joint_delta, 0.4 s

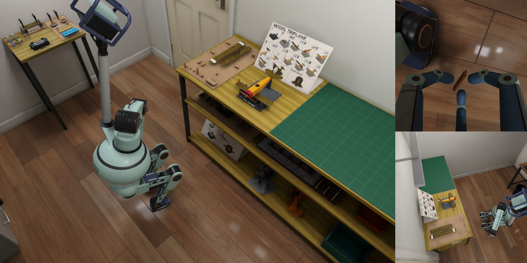R joints -57 109 88 28 -27 -56, 9 223 94, 0 -2 -100, 5 100 -2, 29, tips 0 -23 133, 20 11 132, -19 12 132. Torso joints 28. Base. Camera -165 -1114 2016, 29 57 -77, 86 -50 -4

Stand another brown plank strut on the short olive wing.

R500500499500500500490t500505500i496498501m504498501 B500500500
